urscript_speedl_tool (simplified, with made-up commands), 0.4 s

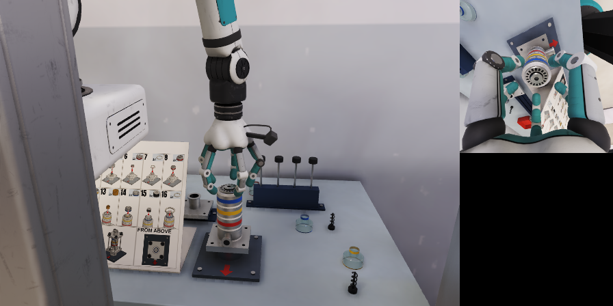R -4 322 709, 0 100 0, -99 0 -10, 74, tips 0 -45 147, 43 -14 146, 26 36 146, -26 36 147, -42 -14 146. Base. Camera 520, 0 34 94, 100 1 0

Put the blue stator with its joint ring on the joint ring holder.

speedl(in_tool([0.002, -0.001, 0.065, 0.00, 0.00, 0.00]), a=5)
rq_move(136)
set_thumb([0.000, 0.000, 0.000])
set_index([0.000, 0.000, 0.000])
set_middle([0.000, 0.000, 0.000])
set_ring([0.000, 0.000, 0.000])
set_little([0.000, 0.000, 0.000])
set_base([0.000, 0.000, 0.000])
